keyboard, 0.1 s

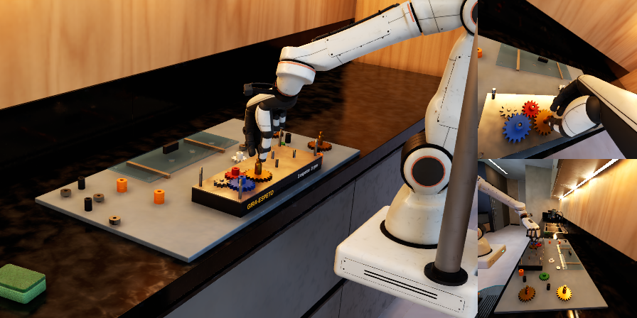R 85 609 1653, 0 100 1, -36 -1 93, 15, tips 21 49 177, 34 86 178, 9 84 178, -15 61 80, -31 59 73. Base. Camera 736, 2 36 93, 100 -5 0

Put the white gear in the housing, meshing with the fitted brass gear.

> a4 r2 w21 e3 z8 thumb 0 -4 0 index 0 5 0 middle 0 5 0 ring 0 -1 1 little 0 -1 1
